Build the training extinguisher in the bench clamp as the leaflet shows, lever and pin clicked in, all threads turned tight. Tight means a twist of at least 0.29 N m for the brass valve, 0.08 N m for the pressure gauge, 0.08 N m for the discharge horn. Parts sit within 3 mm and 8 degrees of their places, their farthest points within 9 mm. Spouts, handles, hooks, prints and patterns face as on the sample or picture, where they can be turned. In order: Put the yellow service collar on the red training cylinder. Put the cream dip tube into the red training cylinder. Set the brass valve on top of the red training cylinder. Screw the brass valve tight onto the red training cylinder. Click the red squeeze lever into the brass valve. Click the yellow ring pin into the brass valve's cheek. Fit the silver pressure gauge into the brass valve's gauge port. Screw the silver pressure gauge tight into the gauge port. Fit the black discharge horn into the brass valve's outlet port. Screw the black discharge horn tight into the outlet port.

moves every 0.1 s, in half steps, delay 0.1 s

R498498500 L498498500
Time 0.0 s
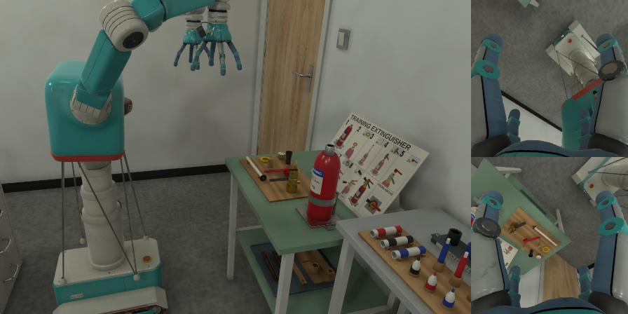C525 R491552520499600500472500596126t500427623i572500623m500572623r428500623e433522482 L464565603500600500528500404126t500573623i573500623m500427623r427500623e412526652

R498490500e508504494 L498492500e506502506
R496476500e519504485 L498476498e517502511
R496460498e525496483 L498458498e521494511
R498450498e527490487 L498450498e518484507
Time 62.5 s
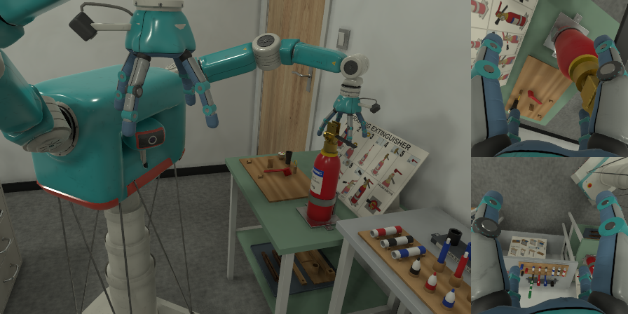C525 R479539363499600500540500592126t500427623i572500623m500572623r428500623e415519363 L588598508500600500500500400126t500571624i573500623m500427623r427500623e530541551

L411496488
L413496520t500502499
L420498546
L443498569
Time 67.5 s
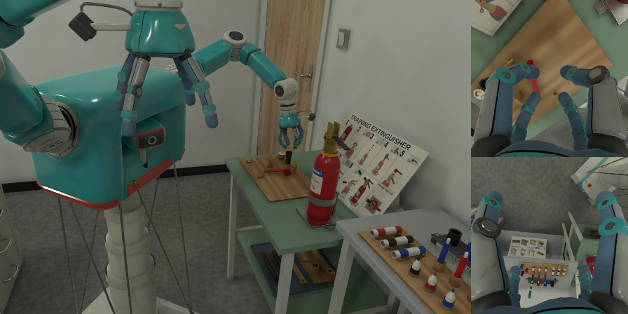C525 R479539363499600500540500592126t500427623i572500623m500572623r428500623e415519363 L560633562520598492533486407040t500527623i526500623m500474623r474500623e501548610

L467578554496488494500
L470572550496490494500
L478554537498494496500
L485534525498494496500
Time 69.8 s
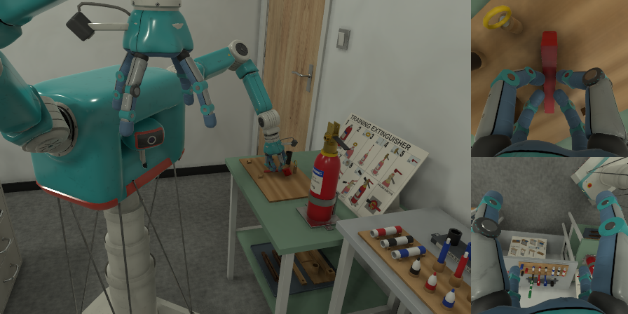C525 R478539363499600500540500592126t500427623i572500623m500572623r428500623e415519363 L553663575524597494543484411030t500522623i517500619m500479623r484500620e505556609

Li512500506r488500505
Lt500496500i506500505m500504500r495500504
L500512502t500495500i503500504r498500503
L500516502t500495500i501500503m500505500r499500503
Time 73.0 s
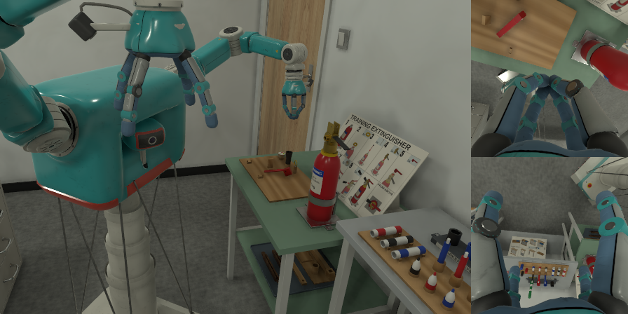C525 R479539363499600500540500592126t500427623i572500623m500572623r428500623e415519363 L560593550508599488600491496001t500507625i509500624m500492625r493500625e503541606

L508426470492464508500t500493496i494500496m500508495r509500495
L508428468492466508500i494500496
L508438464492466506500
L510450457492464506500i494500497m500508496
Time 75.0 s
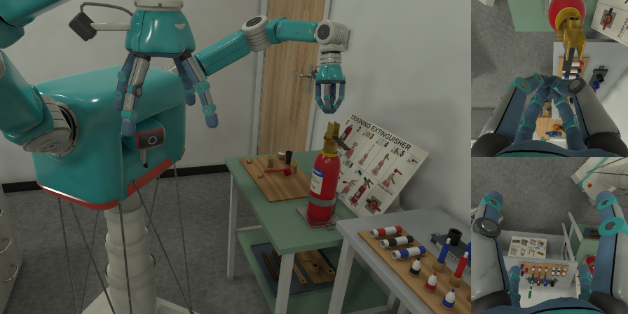C525 R479539363499600500540500592126t500427623i572500623m500572623r428500623e415519363 L574574495505596472551522583001t500507624i508500623m500493623r493500624e523530565

Lr506500497
Lt500496497
L498496502
L496496502
Lr505500497
hold
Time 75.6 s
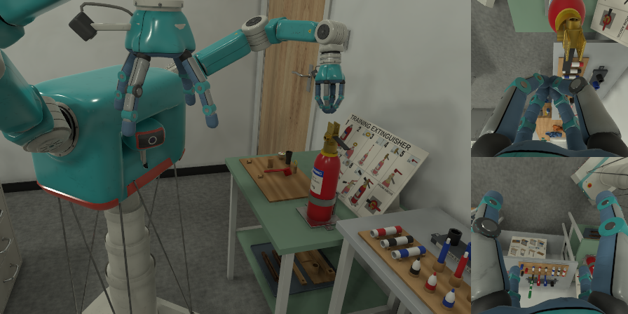C525 R479539363499600500540500592126t500427623i572500623m500572623r428500623e415519363 L574574496505596472551522583001t500507623i508500623m500493623r493500624e523530565

hold
L498494500t500498498i497500498m500503497r503500498
L498490500500506498500t500508500i505500499m500494499r493500500
L498490500501538488500t500518500i514500500m500483500r481500501
L498496502505572478500t500520500i517500501m500481501r478500501e502504502
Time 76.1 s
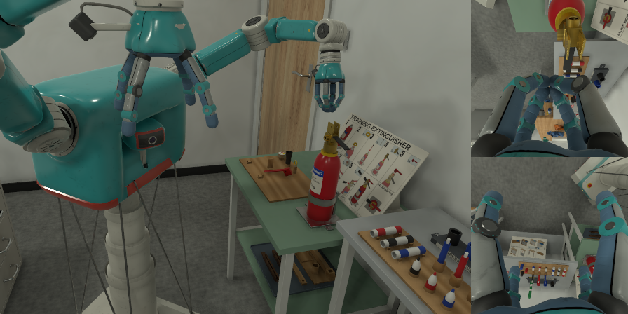C525 R479539363499600500540500592126t500427623i572500623m500572623r428500623e415519363 L574573495506596472561519577013t500514623i511500622m500488622r488500623e523530565

L498498502507590474500t500514500i514500501m500485501r483500500
L498498504505588476500r492500499
L495498516505560484500t500501500m500497500
L492500532504532492500t500499500r501500500
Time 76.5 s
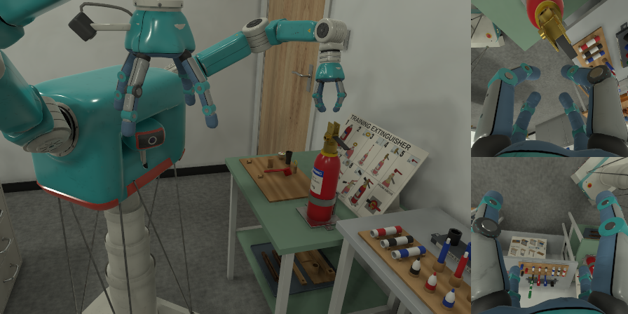C525 R479539363499600500540500592126t500427623i572500623m500572623r428500623e415519363 L573573498505596472596503529041t500528623i525500623m500474623r472500623e524532567

L485510551506524494500r501500500
L479526567508526492500m500501500
L478546573510530492500t500499500r501500500
L480562573510534492500t500499500
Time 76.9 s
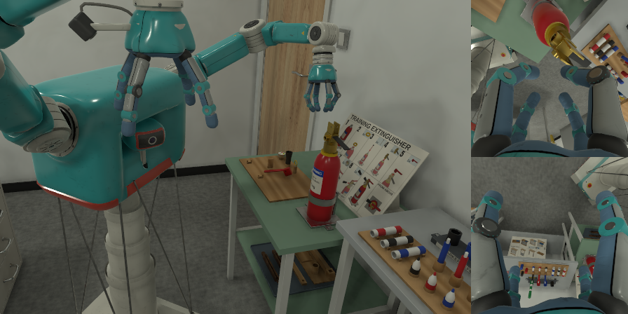C525 R479539363499600500540500592126t500427623i572500623m500572623r428500623e415519363 L570579510506597476599497512040t500527623i525500623m500474623r473500623e521535579

L481570567510536492500r501500500
L479574567509536490500t500499500r501500500
L479574567509534490500e477520551
L479574567510534492500
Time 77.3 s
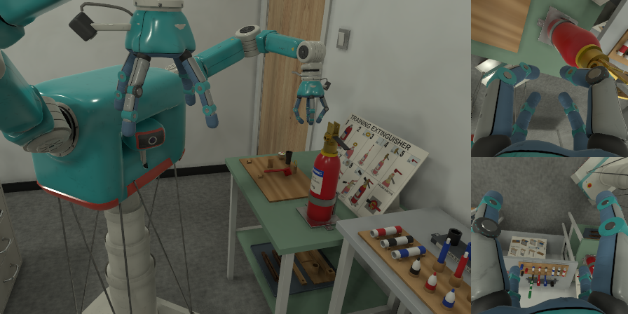C525 R479539363499600500540500592126t500427623i572500623m500572623r428500623e415519363 L566596525508598481598489485038t500526623i525500623m500474623r474500623e516540591

L481574565510534492500
L481576567511534489500
L481574567509536490500
L479574567510536492500
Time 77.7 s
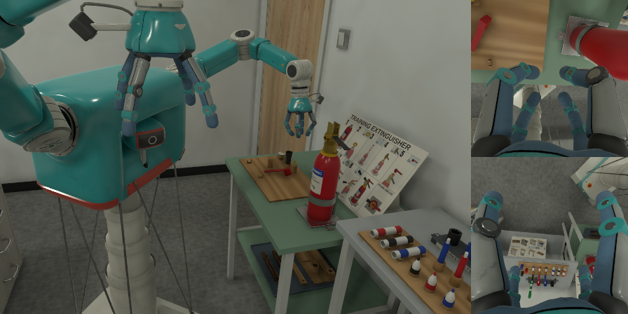C525 R479539363499600500540500592126t500427623i572500623m500572623r428500623e415519363 L563612539511598486590484459038t500525623i525500623m500474623r474500623e510545601

L479574567510534492500
L481574565509534490500
L481574567509534490500
L481574567509536490500
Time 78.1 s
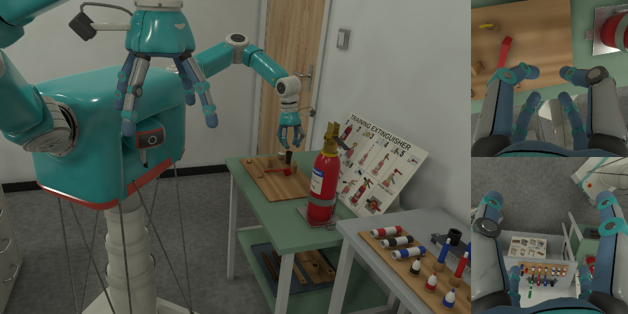C525 R479539363499600500540500592126t500427623i572500623m500572623r428500623e415519363 L559629554515598490575482436038t500525623i525500623m500474623r474500623e504550608

L479574567509536490500
L481572565511534489500
L481570563510532492500
L483564559508530492500
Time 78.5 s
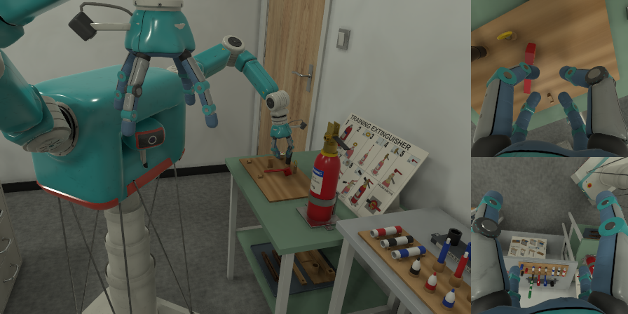C525 R479539363499600500540500592126t500427623i572500623m500572623r428500623e415519363 L555645568520598493554483418038t500525623i525500623m500474623r474500623e500553612

L486548547508524494500
L492532530506516496500
L497514514
hold
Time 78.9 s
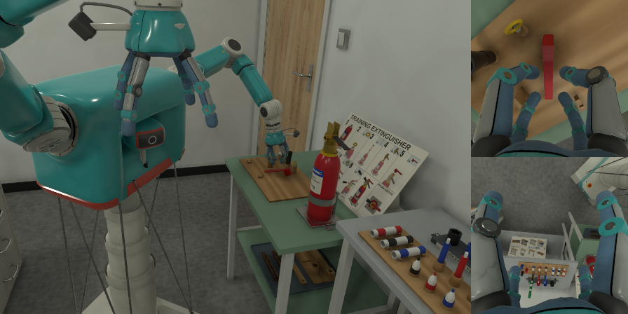C525 R479539363499600500540500592126t500427623i572500623m500572623r428500623e415519363 L553654575523597494543484411038t500525623i525500623m500474623r474500623e499554613

hold
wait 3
L500498498
hold
hold
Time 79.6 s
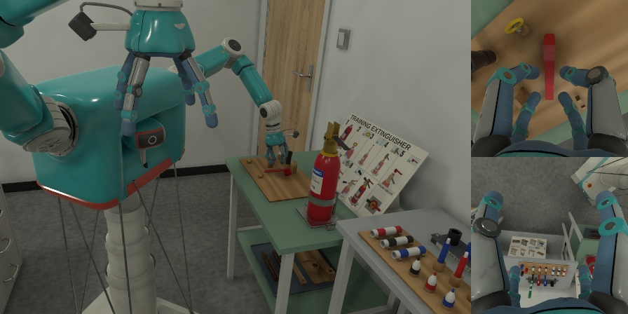C525 R479539363499600500540500592126t500427623i572500623m500572623r428500623e415519363 L554654575523597494543484411038t500525623i525500623m500474623r474500623e499554613

hold
L500506500500498498500
L502518500502496498500e517504489
L502530502
L502534500502496498500
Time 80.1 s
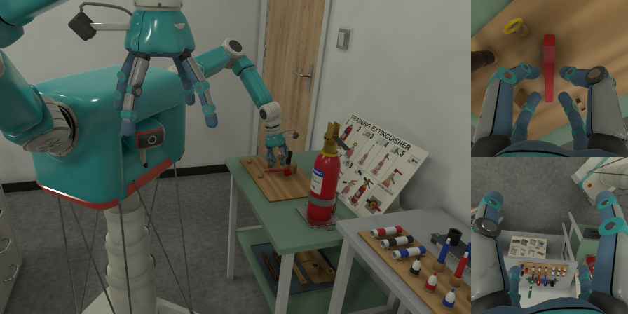C525 R479539363499600500540500592126t500427623i572500623m500572623r428500623e415519363 L554658574524597495545485412038t500525623i525500623m500474623r474500623e502555612

L498530502
L498520500
L498514500
L498512500
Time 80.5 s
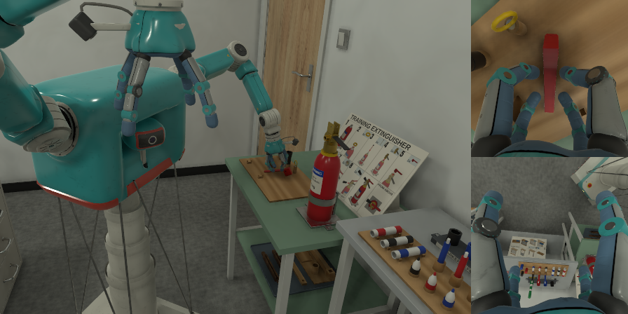C525 R479539363499600500540500592126t500427623i572500623m500572623r428500623e415519363 L554663575524597496546485412038t500525623i525500623m500474623r474500623e505558610

L500508502
hold
hold
L498496500
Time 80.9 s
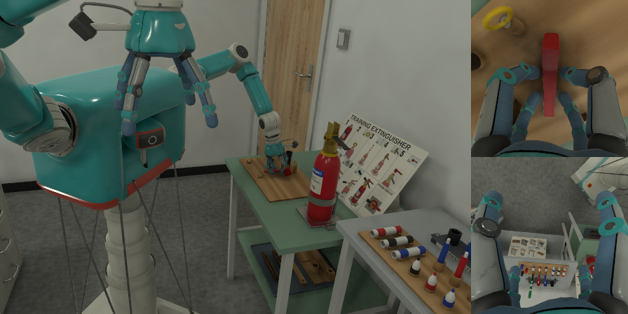C525 R479539363499600500540500592126t500427623i572500623m500572623r428500623e415519363 L554665575524597496546485412038t500525623i525500623m500474623r474500623e505558610

Lt500497500i495500500m500505500r504500500
L498496500500502500500t500496500r505500500
Lt500496500i494500500m500506500r505500500
L498496500500500500500t500496501i494500500m500506500r505500500
Lt500496501i494500500m500506500r505500500
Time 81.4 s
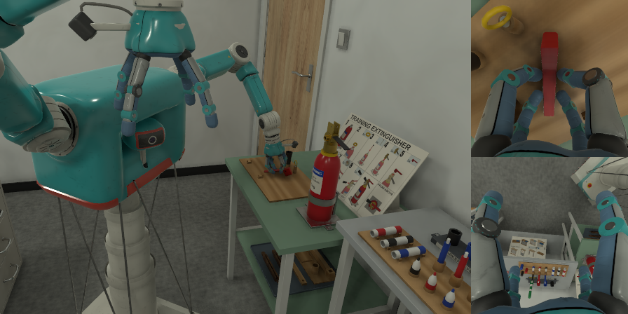C525 R479539363499600500540500592126t500427623i572500623m500572623r428500623e415519363 L554664575524597496545485412028t500521623i520500624m500480624r479500623e505558610

Lt500495500i494500500m500506500r505500500
Lt500498498i496500498m500504498r503500498
Lt500496498i494500497m500506497r506500497
hold
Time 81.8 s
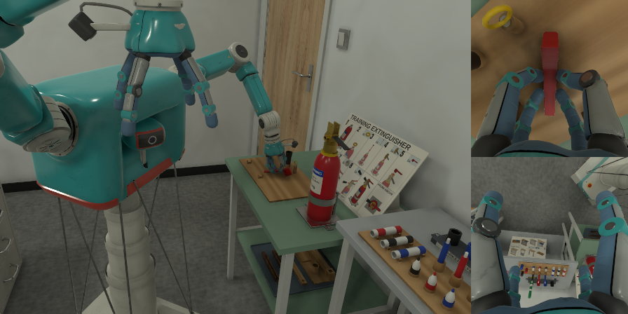C525 R479539363499600500540500592126t500427623i572500623m500572623r428500623e415519363 L554664575524597496545485412024t500520623i517500624m500482624r481500623e505558610

Lr505500498
hold
L500494502
L500480502
L500462500500498500500
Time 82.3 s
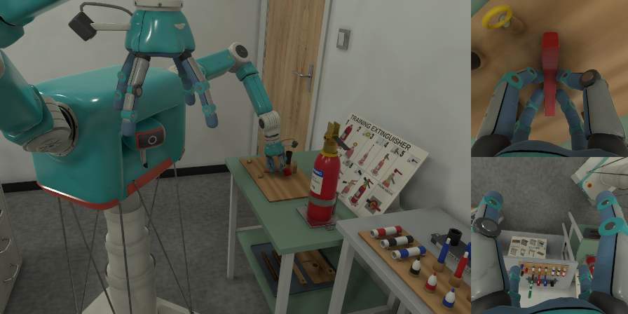C525 R479539363499600500540500592126t500427623i572500623m500572623r428500623e415519363 L554663575524597496545485412023t500519623i517500624m500482623r481500623e504558610

L500436494498494500500
L500418490498490502500
L503414482496480504500
L507418476494470506500
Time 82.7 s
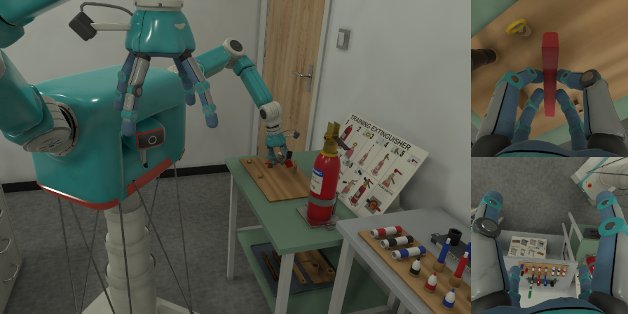C525 R479539363499600500540500592126t500427623i572500623m500572623r428500623e415519363 L554650573523597497551485415023t500519623i517500624m500482623r481500623e498553613

L509422472492466508500
L508424470492464508500
L507424470492464508500
L507426470492464506500
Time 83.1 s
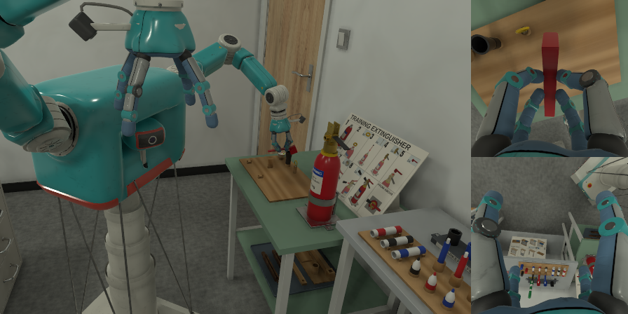C525 R479539363499600500540500592126t500427623i572500623m500572623r428500623e415519363 L556633567519598497571484432023t500519623i517500624m500483623r481500623e497550613

L509426472492464506500
L508426470492464508500
L508426470492464508500
L508426470492466506500e511482485
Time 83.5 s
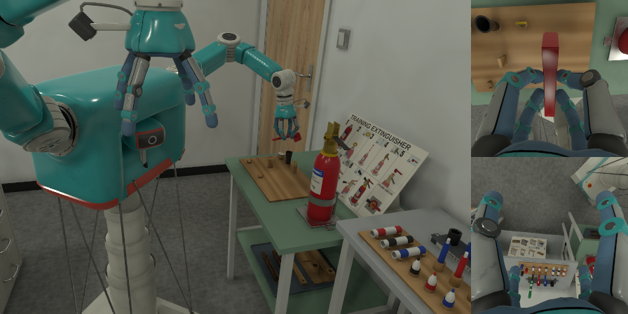C525 R479539363499600500540500592126t500427623i572500623m500572623r428500623e415519363 L557618560514599495588486454023t500519623i517500624m500483623r481500623e499548611

L507424472492466506500
L507424470492464506500
L507426472492464508500
L509426472492464508500
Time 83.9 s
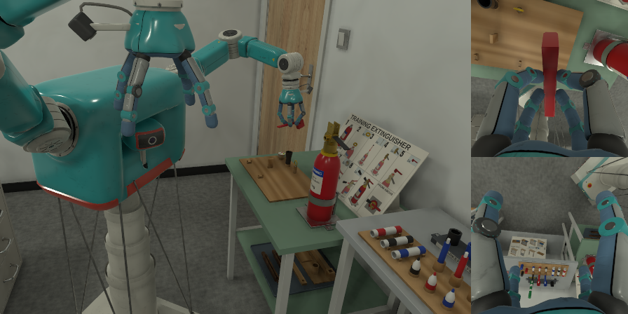C525 R479539363499600500540500592126t500427623i572500623m500572623r428500623e415519363 L559602554510599493597488480023t500519623i517500624m500483623r481500623e502544608

L508426470492464508500
L507426470492466506500
L507426470492466506500
L508428468492464506500
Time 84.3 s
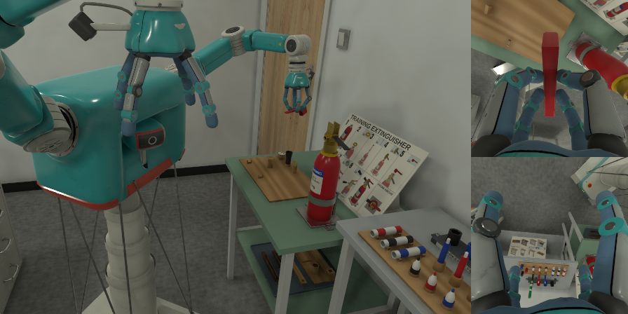C525 R479539363499600500540500592126t500427623i572500623m500572623r428500623e415519363 L561586547507599489600494506023t500519623i517500624m500483623r481500623e506540603

L510438461492464508500
L512450455492464508500e522478465
L513468445492466506500e524478461
L515482435492466506500e528484457
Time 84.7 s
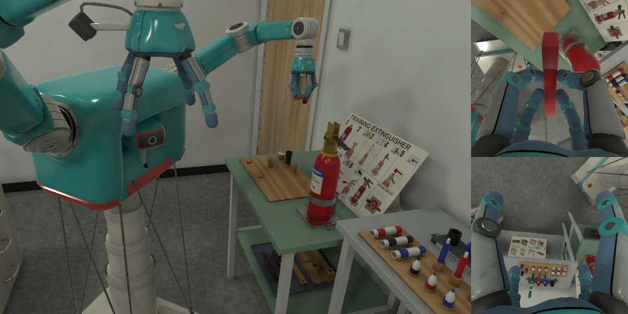C525 R479539363499600500540500592126t500427623i572500623m500572623r428500623e415519363 L563574538504599485594501533023t500519623i517500624m500483623r481500623e511536595

L517492429492464506500e530486452
L518496425492464506500
L518498425492464506500
L518498425492464506500
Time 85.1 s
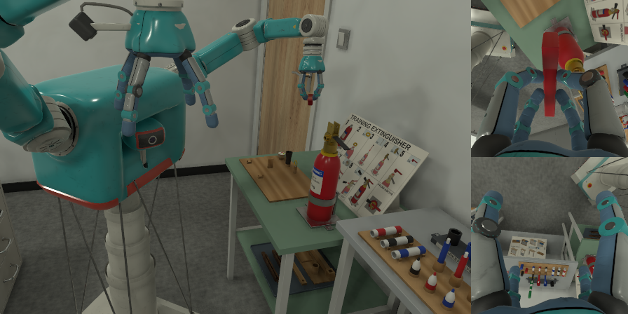C525 R479539363499600500540500592126t500427623i572500623m500572623r428500623e415519363 L567573522503598480582508556023t500519623i517500624m500483623r481500623e517533584

L518498425490464506500
L518498425490466506500
L517498429492466506500
L515496435494468506500
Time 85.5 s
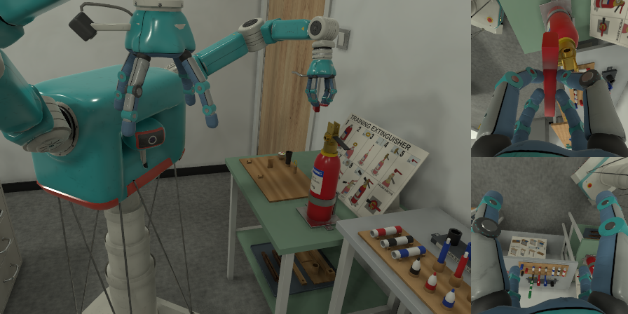C525 R479539363499600500540500592126t500427623i572500623m500572623r428500623e415519363 L571573506504597475564517575023t500519623i517500624m500483623r481500623e522532572

L512496449494476504500
L506496466496484502500
L503496484
L500496496498498500500
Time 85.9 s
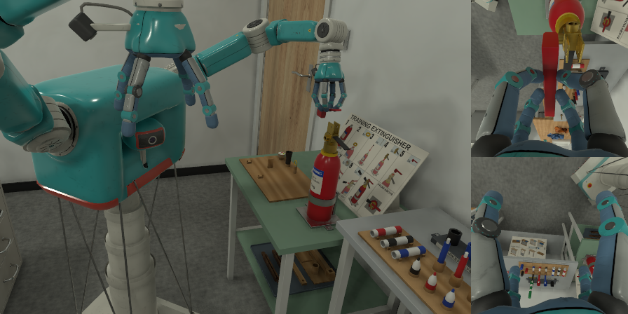C525 R479539363499600500540500592126t500427623i572500623m500572623r428500623e415519363 L573573496505596473550521584023t500519623i517500624m500483623r481500623e524532565

hold
hold
hold
hold
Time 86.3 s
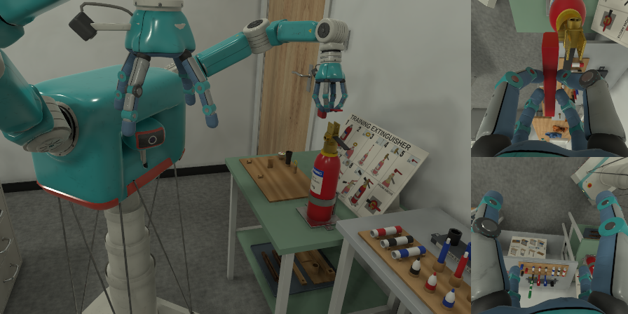C525 R479539363499600500540500592126t500427623i572500623m500572623r428500623e415519363 L574573496505596472550522584023t500519623i517500624m500483623r481500623e524532565

L496498502
hold
L498496502
L498496502
hold
L500496500
L512498497502500500500
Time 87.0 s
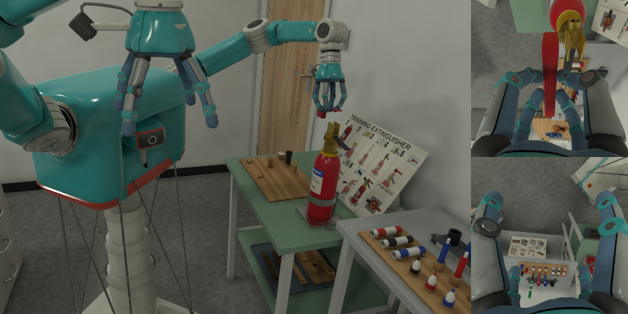C525 R479539363499600500540500592126t500427623i572500623m500572623r428500623e415519363 L573573496505596472550522584023t500519623i517500624m500483623r481500623e524532565

L524500495502498500500
L540502490502496500500
L548504490502496500500
L534512492
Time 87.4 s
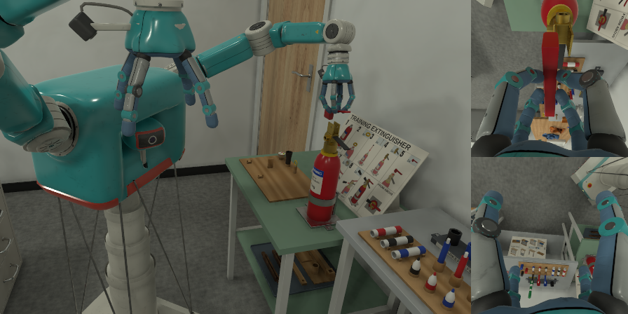C525 R479539363499600500540500592126t500427623i572500623m500572623r428500623e415519363 L581574494505596474548521585023t500519623i517500624m500483623r481500623e527534557

L514518495
L502522500
L498522502
L498522502
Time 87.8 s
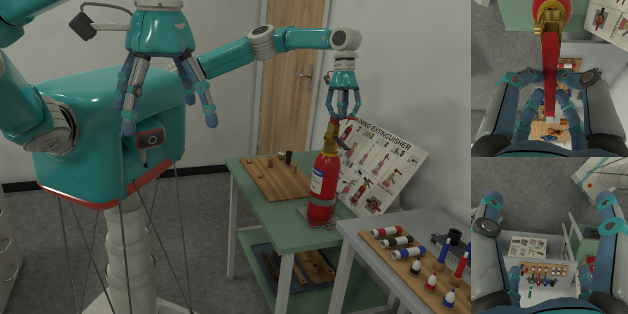C525 R479539363499600500540500592126t500427623i572500623m500572623r428500623e415519363 L583579493505596474548520585023t500519623i517500624m500483623r481500623e528537556

L498522500
L496522500
L498518502
L498508502
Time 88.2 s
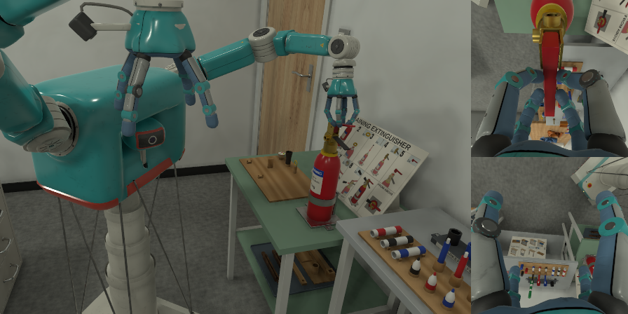C525 R479539363499600500540500592126t500427623i572500623m500572623r428500623e415519363 L583584493505596474548520585023t500519623i517500623m500483623r481500623e529539558

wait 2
Lt500497499i496501498m499503499r503501499
Lt500499500i499500500m500501500r501500500
Lt500501500i501500500m500499500r499500500
Lt500502500i502500500m500498500r498500500
L498488500t500504500i503500500m500497500r497500500
L494480502t500505500i504500500m500496500r496500500
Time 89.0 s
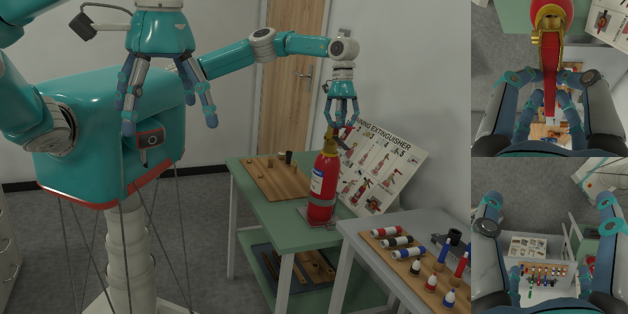C525 R479539363499600500540500592126t500427623i572500623m500572623r428500623e415519363 L584584493505596474548520585027t500520623i519500624m500480624r479500623e529539558

L483476513t500505500i504500500
L471480521t500502500i504500500m500497500r498500500e484478533
L469494522e486484535
L477510515t500499500
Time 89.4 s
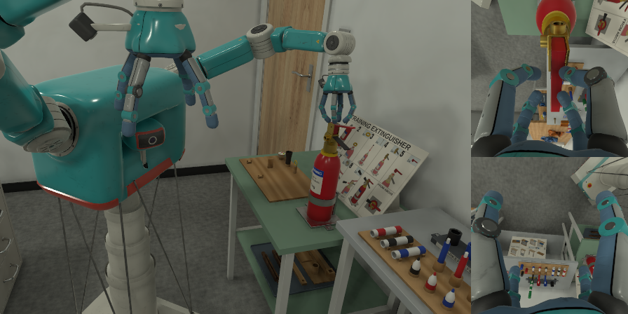C525 R479539363499600500540500592126t500427623i572500623m500572623r428500623e415519363 L579581497505596474548520585035t500525623i524500624m500477624r476500623e526535563

L490520508
L498524504
L496528500
L496534498
